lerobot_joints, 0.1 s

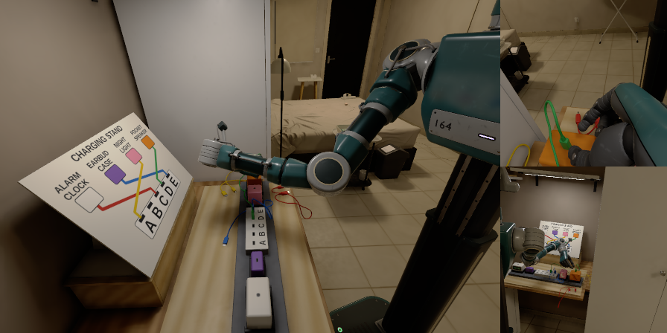R joints 47 -13 53 72 -97 -115 160, 410 -406 150, -27 -64 -72, -92 38 0, 11, tips 15 29 124, 15 65 125, 6 45 72, -10 41 64, -22 40 58. Torso joints 841. Base. Camera 628 282 556, -25 -84 -49, -95 31 -5
{"j1.pos": 47.5, "j2.pos": -13.4, "j3.pos": 53.4, "j4.pos": 72.4, "j5.pos": -97.4, "j6.pos": -115.2, "j7.pos": 159.6, "grip.pos": 11, "thumb_x.pos": 14.9, "thumb_y.pos": 28.9, "thumb_z.pos": 123.9, "index_x.pos": 15.2, "index_y.pos": 64.9, "index_z.pos": 125.1, "middle_x.pos": 6.2, "middle_y.pos": 44.5, "middle_z.pos": 71.6, "ring_x.pos": -9.9, "ring_y.pos": 41.1, "ring_z.pos": 64.1, "little_x.pos": -22.0, "little_y.pos": 39.8, "little_z.pos": 57.7, "t1.pos": 841.4, "forward.pos": 0.0, "left.pos": 0.0, "turn_left.pos": 0.0}

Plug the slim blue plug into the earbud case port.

{"j1.pos": 47.8, "j2.pos": -15.7, "j3.pos": 50.3, "j4.pos": 75.9, "j5.pos": -99.6, "j6.pos": -114.8, "j7.pos": 156.1, "grip.pos": 15, "thumb_x.pos": 15.0, "thumb_y.pos": 26.5, "thumb_z.pos": 123.9, "index_x.pos": 15.2, "index_y.pos": 67.1, "index_z.pos": 125.1, "middle_x.pos": 6.7, "middle_y.pos": 43.9, "middle_z.pos": 72.2, "ring_x.pos": -9.9, "ring_y.pos": 41.3, "ring_z.pos": 65.5, "little_x.pos": -21.0, "little_y.pos": 39.8, "little_z.pos": 58.7, "t1.pos": 841.4, "forward.pos": 0.0, "left.pos": 0.0, "turn_left.pos": 0.0}
